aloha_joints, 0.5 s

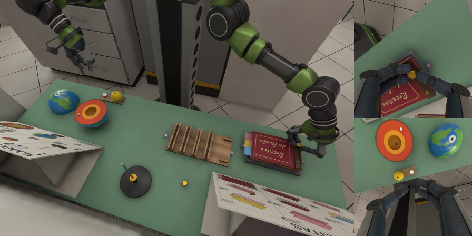R joints -2 -15 124 41 -103 103, 354 -141 193, 0 0 -100, 0 -100 0, 17, tips 0 -18 145, 12 16 146, -12 16 146. L joints 71 7 76 10 -44 165, 249 680 47, 0 0 -100, 49 87 0, 9, tips 0 14 129, 12 -11 130, -12 -13 131. Torso joints 835. Base. Camera 684 419 653, -49 -26 -83, -45 89 -1
[1.247, 0.125, 1.324, 0.173, -0.770, 2.877, 0.07, 0.000, 0.014, 0.129, 0.012, -0.011, 0.130, -0.012, -0.013, 0.131, -0.030, -0.270, 2.157, 0.720, -1.794, 1.801, 0.14, 0.000, -0.018, 0.145, 0.012, 0.016, 0.146, -0.012, 0.016, 0.146, 0.835, 0.000, 0.000, 0.000]

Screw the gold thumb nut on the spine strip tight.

[1.343, 0.212, 1.213, 0.665, -1.122, 1.903, 0.00, 0.000, 0.004, 0.123, 0.012, -0.005, 0.127, -0.012, -0.005, 0.127, -0.029, -0.270, 2.156, 0.720, -1.794, 1.801, 0.14, 0.000, -0.018, 0.145, 0.012, 0.017, 0.146, -0.012, 0.017, 0.147, 0.835, 0.000, 0.000, 0.000]
